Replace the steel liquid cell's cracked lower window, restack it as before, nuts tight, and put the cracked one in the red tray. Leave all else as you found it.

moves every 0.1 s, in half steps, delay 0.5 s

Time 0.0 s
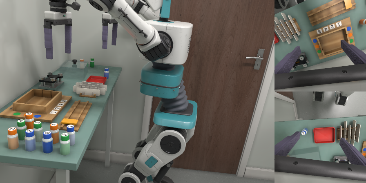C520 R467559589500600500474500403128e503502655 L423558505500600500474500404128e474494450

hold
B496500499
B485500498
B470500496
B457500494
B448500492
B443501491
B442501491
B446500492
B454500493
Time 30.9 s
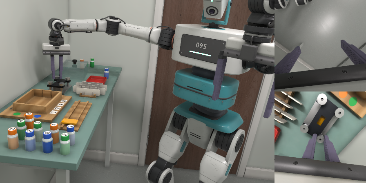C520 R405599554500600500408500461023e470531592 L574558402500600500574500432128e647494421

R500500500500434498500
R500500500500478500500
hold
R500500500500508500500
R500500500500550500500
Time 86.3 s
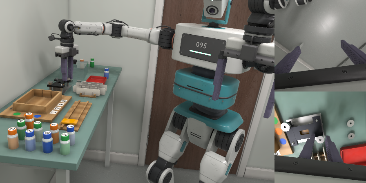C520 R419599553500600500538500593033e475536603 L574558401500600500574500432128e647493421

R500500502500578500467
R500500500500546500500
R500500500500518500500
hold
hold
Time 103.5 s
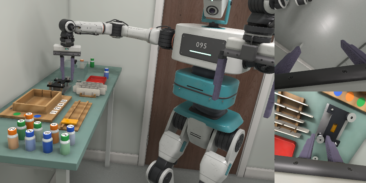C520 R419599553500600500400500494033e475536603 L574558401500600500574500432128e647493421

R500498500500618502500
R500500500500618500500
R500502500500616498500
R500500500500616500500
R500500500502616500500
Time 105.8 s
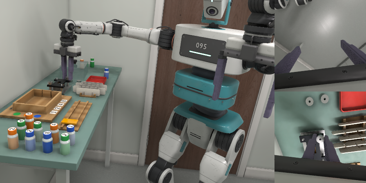C520 R419599553500600500595500469023e475536603 L574558401500600500574500432128e646493421

R500500500500386500500
R500500500500386500500e500494498
R500500500500386500500 Le500506496
R500500500500386500500
R500500500500386500500
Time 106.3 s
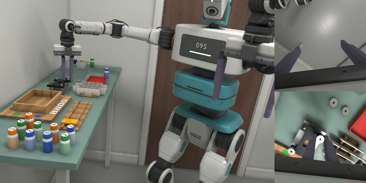C520 R419599553500600500593500536023e475536603 L574558401500600500574500432128e646493421

R500500500500388500500e502496498
R500500500500388500500
R500500500500386500500
R500500500500386500500
R500500500500386500500
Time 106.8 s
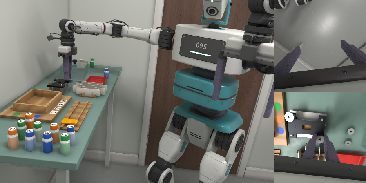C520 R419599553500600500500500600023e475536603 L574558401500600500574500432128e647494421

R500500498500386500500
R500500498500386500500
R500500498500386500500e500494498
R500500498500386500500
R500500500500386500500
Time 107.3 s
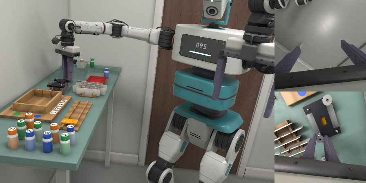C520 R419599553500600500411500546023e475536603 L574558401500600500574500432128e647494421

R500500500500386500500
R500500500500386500500
R500498500500388500500
R500496500500396500500
R500498500500434500500
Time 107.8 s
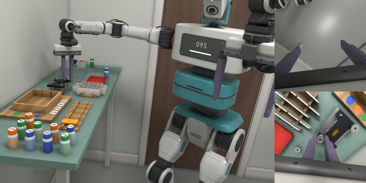C520 R419599553500600500412500452023e475536603 L574557402500600500574500432128e647493421

hold
hold
hold
R500490500
R500482502500508500500
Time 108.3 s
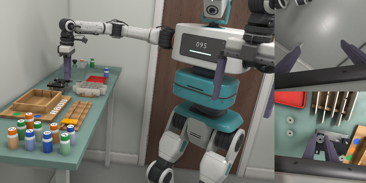C520 R419598553500600500511500401023e475536603 L574558401500600500574500432128e647493421

R505478508500546500500
R510480521502588500500
R517484535500608500500
R522492546500614498500
R523506544500614498500
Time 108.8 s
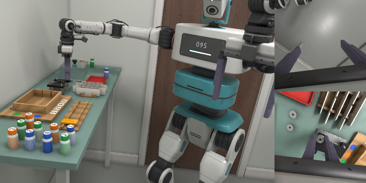C520 R419598553500600500520500402023e475536603 L574558401500600500574500432128e647493421

R519522538500614500500
R516538531500616500500
R512550525500616500500
R507550515500614500500
R504542506500614500500
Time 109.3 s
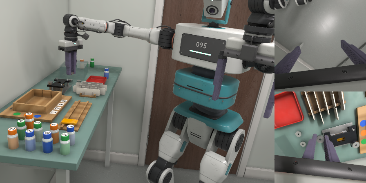C520 R422593560500600500445500417023e479536609 L574558401500600500574500432128e647493421

R502532502500614500500
R502526502500604500500
R500522502500562500500
R500518500500522502511
R500510500
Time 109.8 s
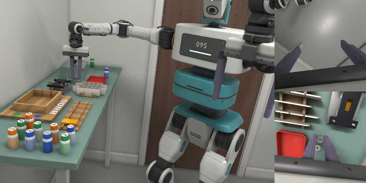C520 R426604568500600500401500512023e484537616 L574558402500600500574500432128e647493421

hold
R500500500
hold
hold
R500484500
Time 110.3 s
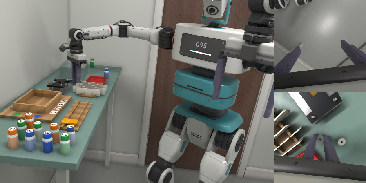C520 R427611569500600500433500575023e485537616 L574558401500600500574500432128e647493421

R500466498500508500500
R496446494500546500500
R491432487500588500500
R482438470500608500500
R473452456500614498500
R463474439502616498500
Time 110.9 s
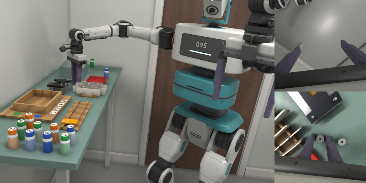C520 R427610569500600500433500575034e485537616 L574558401500600500574500432128e647493421

R456492426502616500500
R450500418500614500500e455500416
R447500415500614502500e457496406
R449500416502616502500e464498401
R454504424502616502500e474500402
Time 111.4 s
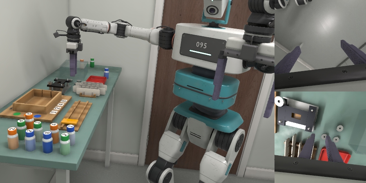C520 R423594562500600499506501600034e480537611 L574558402500600500574500432128e647493421

R464504443500612502500e482498424
R477504464500602502500e492498449
R489502485500564502500e496500478
R496502496e500500494
Re500498502
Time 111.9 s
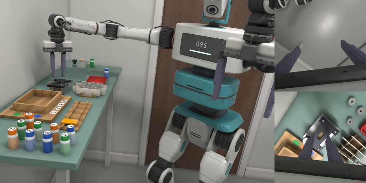C520 R410593543501600500587500549034e468537585 L574558402500600500574500432128e647493421

hold
R500500502500500500500
hold
R500500500
hold
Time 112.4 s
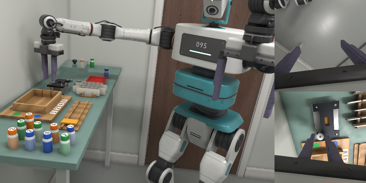C520 R404594531500600500595500469034e465537573 L574558401500600500574500432128e647493421

hold
R500514500
R500526500500498500500
R500524500
R500516500500500500466
R500510500
hold
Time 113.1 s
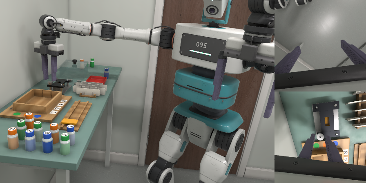C520 R404594532500600500595500469034e465537573 L574558401500600500574500432128e647493421

R500502500
hold
hold
hold
hold
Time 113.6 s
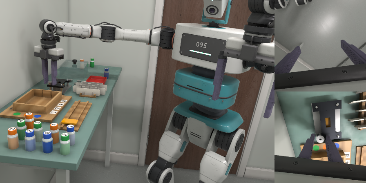C520 R403599532500600500595500469033e465539574 L574558401500600500574500432128e647493421

R500502500500450500500
R500502500500402500500
R500502500500388500500
R500502500500386500500
R500502500500386500500
R500502500500386500500
R500500500500386500500
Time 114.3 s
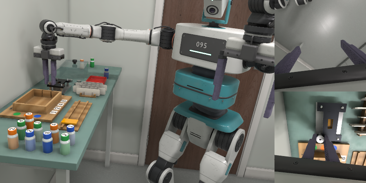C520 R404599531500600500600500495023e465539574 L574558401500600500574500432128e647493421

R500500500500386500500
R500502500500388500500
R500502500500388498500
R500502500500386498500
R500502500500386500500
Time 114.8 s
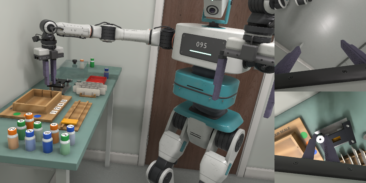C520 R404599532500600500551500586023e465539574 L574558401500600500574500432128e647493421

R500502500500386500500
R500500500500386498500
R500500500500386498500
R500500500500386500500
R500500500500386498500
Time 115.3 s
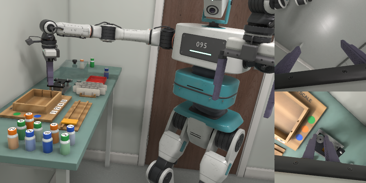C520 R404599532500600500447500585023e465538574 L574558401500600500574500432128e647493421

R500502500500388498500
R500500500500388498500
R500500500500386498500
R500500500500386498500
R500500500500386498500
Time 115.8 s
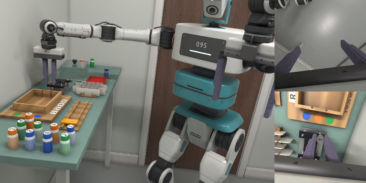C520 R404599532500600500400500503023e466538574 L574558401500600500574500432128e647493421

R500500500500386498500
R500502500500394500510
R500502500500434500500
hold
hold
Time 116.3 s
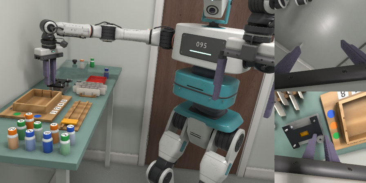C520 R404599532500600500460500408023e466538574 L574558401500600500574500432128e647493421

hold
hold
R500498500500508500500
R500498500500550500500
R500500500500594500500e498494500
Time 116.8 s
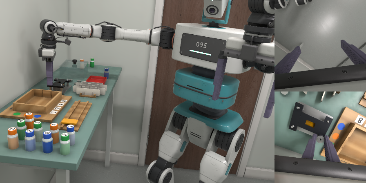C520 R404599532500600500521500402033e466538574 L574558401500600500574500432128e647493421

R500502500500612500500
R500500498500616500500
R500500500500616500500
R500500500500616500500
R500500500500618500500
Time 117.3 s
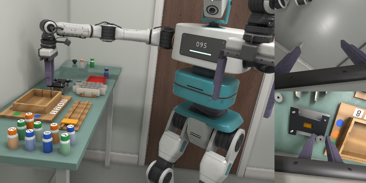C520 R404599532500600500494500400033e465538574 L574558401500600500574500432128e647493421

R500500500500618500500
R500500500500616500500
R500500500500616500500
R500500500500616500500
R500500500500616500500
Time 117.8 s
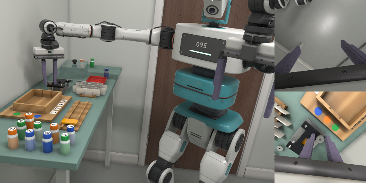C520 R403599532500600500408500461033e465538574 L574558401500600500574500432128e647493421

R500500500502616500500
R500500500502616500500
R500500500500616502500
R500500500500618502500e499494508
R500500500500618500500
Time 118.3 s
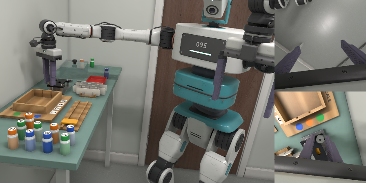C520 R404599531501600500418501557033e465538573 L574558401500600500574500432128e647493421

R500500500500616500500
R500500500500616500500
R500500500500616500500
R500500500500616500500
R500500500500614500500
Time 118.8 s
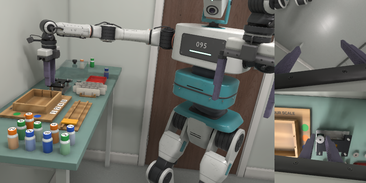C520 R404599532500600500527500596033e466538574 L574558402500600500574500432128e647493421

R502500500500600500500
R502500500500578498467
R500500500500546498500
R500500500500518500500
R500500500
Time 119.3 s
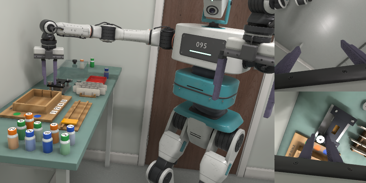C520 R403599531500600500596501529033e466539574 L574558401500600500574500432128e647493421

hold
hold
hold
hold
R500500500500452500500
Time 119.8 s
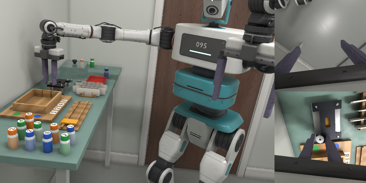C520 R404599532500600500595500469029e466539574 L574558401500600500574500432128e647493421

R500500500500402500500
R500500500500388500500
R500500500500388500500
R500500500500386500500
R500500500500386500500
R500500500500386500500
R500500500500386500500
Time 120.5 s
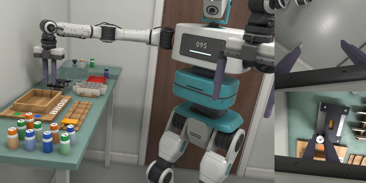C520 R404599532500600500600500506023e466539574 L574558401500600500574500432128e647493421

R500500500500386500500
R500500500500386500500
R500500500500386500500
R500500500500388500500
R500500500500388500500
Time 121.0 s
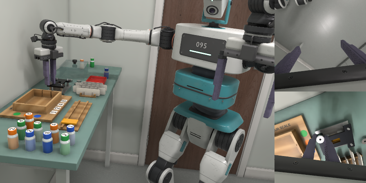C520 R404599532500600500541500591023e465539574 L574558401500600500574500432128e647493421

R500500500500386500500
R500500500500386500500
R500500500500386500500
R500500500500386500500e498492500
R500500500500386500500
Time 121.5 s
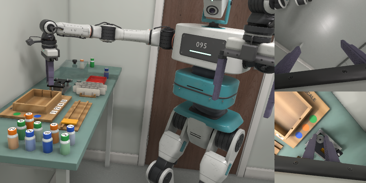C520 R404599532500600500447500585023e465539574 L574558401500600500574500432128e647493421

R500500500500386500500
R500500500500386500500
R500500500500386500500
R500500500500388500500
R500500500500388500500
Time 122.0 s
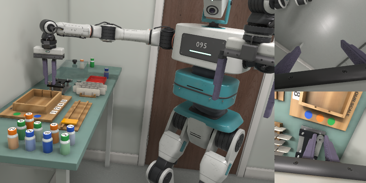C520 R404599532500600500402500482023e466538574 L574558401500600500574500432128e647493421

R500500500500394500510
R500500500500434500500
R500500500500478500500
hold
R500500500500508500500
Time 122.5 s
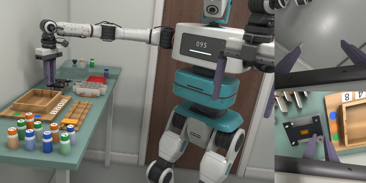C520 R404599532500600500471500404023e466538574 L574558401500600500574500432128e647493421

R500500500500550500500
R500500500500594500500
R500500500500614500500
R500500500500616500500
R500500500500616500500
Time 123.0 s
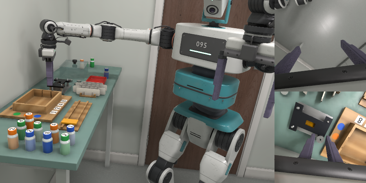C520 R404599532500600500521500402033e466538574 L574558401500600500574500432128e647493421

R500500500500616500500
R500500500500616500500
R500500500500618500500
R500500500500618500500e498494500
R500502500500616500500
